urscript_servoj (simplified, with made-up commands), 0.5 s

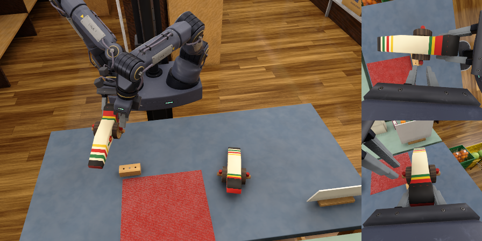R joints -23 9 5 124 -78 45 93, 463 -156 1006, 69 -17 -71, -24 -97 0, 48. L joints -27 54 16 47 -17 86 -65, 532 -105 1036, -5 -24 -97, -96 26 -1, 24. Torso joints 457. Base. Camera 1282 38 1717, -73 5 -69, 11 99 -5
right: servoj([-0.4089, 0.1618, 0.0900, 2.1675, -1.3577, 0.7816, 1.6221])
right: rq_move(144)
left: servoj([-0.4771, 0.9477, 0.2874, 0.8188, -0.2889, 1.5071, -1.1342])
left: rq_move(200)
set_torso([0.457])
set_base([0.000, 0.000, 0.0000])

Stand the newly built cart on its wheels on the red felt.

right: servoj([-0.2869, 0.3324, 0.0202, 2.0311, -1.5094, 0.5123, 1.5157])
right: rq_move(167)
left: servoj([-0.3468, 0.7319, 0.3000, 1.0268, -0.2627, 1.5132, -1.2157])
set_base([0.000, 0.000, 0.0001])
